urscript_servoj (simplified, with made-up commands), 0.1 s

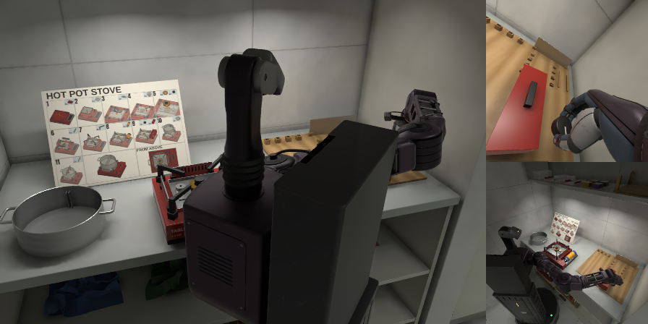R joints 77 142 -85 68 106 -54 -10, -52 -721 113, 0 -1 -100, 41 -91 1, 25, tips 12 19 104, 20 56 105, 5 56 105, -8 36 48, -18 35 43. Torso joints 539. Base. Camera -246 460 643, 47 -74 -47, -84 -54 1
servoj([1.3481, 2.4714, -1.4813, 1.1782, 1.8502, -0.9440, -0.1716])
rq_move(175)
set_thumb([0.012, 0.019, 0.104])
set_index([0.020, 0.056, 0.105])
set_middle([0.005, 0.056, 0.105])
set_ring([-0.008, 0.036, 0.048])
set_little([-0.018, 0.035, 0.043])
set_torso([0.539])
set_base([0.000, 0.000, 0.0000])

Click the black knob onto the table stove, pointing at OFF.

servoj([1.4403, 2.4820, -1.4327, 1.1949, 1.9265, -1.0639, -0.4618])
rq_move(221)
set_thumb([0.013, 0.022, 0.104])
set_index([0.019, 0.055, 0.105])
set_middle([0.005, 0.055, 0.105])
set_ring([-0.008, 0.035, 0.051])
set_little([-0.017, 0.034, 0.046])
set_base([0.000, 0.000, -0.0001])
